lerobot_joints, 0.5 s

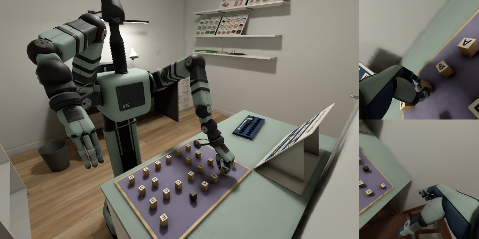R joints 160 -19 -46 114 -49 -16 1, 482 -292 303, 0 0 -100, 100 0 0, 81, tips 13 -10 103, 18 89 104, 3 90 105, -11 90 102. L joints 119 5 20 92 24 10 1, 599 156 35, 0 1 -100, -99 -10 0, 9, tips 13 -24 104, 13 -55 105, 5 -36 62, -8 -33 56. Torso joints 692. Base. Camera 885 -354 561, -67 59 -45, 67 74 -1
{"right_j1.pos": 159.6, "right_j2.pos": -18.6, "right_j3.pos": -46.2, "right_j4.pos": 114.0, "right_j5.pos": -49.3, "right_j6.pos": -16.1, "right_j7.pos": 0.8, "right_grip.pos": 100, "right_thumb_x.pos": 12.5, "right_thumb_y.pos": -10.3, "right_thumb_z.pos": 103.3, "right_index_x.pos": 17.8, "right_index_y.pos": 89.0, "right_index_z.pos": 104.3, "right_middle_x.pos": 3.3, "right_middle_y.pos": 89.6, "right_middle_z.pos": 105.3, "right_ring_x.pos": -10.5, "right_ring_y.pos": 89.9, "right_ring_z.pos": 102.2, "left_j1.pos": 119.4, "left_j2.pos": 5.1, "left_j3.pos": 20.4, "left_j4.pos": 92.3, "left_j5.pos": 23.8, "left_j6.pos": 10.1, "left_j7.pos": 0.9, "left_grip.pos": 11, "left_thumb_x.pos": 12.9, "left_thumb_y.pos": -23.9, "left_thumb_z.pos": 104.1, "left_index_x.pos": 13.1, "left_index_y.pos": -54.7, "left_index_z.pos": 105.1, "left_middle_x.pos": 5.0, "left_middle_y.pos": -36.0, "left_middle_z.pos": 62.1, "left_ring_x.pos": -8.2, "left_ring_y.pos": -33.4, "left_ring_z.pos": 55.6, "t1.pos": 692.3, "forward.pos": 0.0, "left.pos": 0.0, "turn_left.pos": 0.0}

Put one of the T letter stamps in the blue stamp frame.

{"right_j1.pos": 159.6, "right_j2.pos": -18.6, "right_j3.pos": -46.2, "right_j4.pos": 114.0, "right_j5.pos": -49.3, "right_j6.pos": -16.1, "right_j7.pos": 0.8, "right_grip.pos": 100, "right_thumb_x.pos": 12.5, "right_thumb_y.pos": -10.3, "right_thumb_z.pos": 103.3, "right_index_x.pos": 17.8, "right_index_y.pos": 89.0, "right_index_z.pos": 104.3, "right_middle_x.pos": 3.3, "right_middle_y.pos": 89.6, "right_middle_z.pos": 105.3, "right_ring_x.pos": -10.6, "right_ring_y.pos": 89.9, "right_ring_z.pos": 102.2, "left_j1.pos": 120.8, "left_j2.pos": 5.3, "left_j3.pos": 20.5, "left_j4.pos": 93.0, "left_j5.pos": 24.1, "left_j6.pos": 9.4, "left_j7.pos": 0.9, "left_grip.pos": 0, "left_thumb_x.pos": 14.1, "left_thumb_y.pos": -40.5, "left_thumb_z.pos": 99.5, "left_index_x.pos": 15.0, "left_index_y.pos": -39.4, "left_index_z.pos": 100.0, "left_middle_x.pos": 5.1, "left_middle_y.pos": -36.1, "left_middle_z.pos": 57.3, "left_ring_x.pos": -8.2, "left_ring_y.pos": -33.6, "left_ring_z.pos": 52.1, "t1.pos": 692.3, "forward.pos": 0.0, "left.pos": 0.2, "turn_left.pos": 0.0}
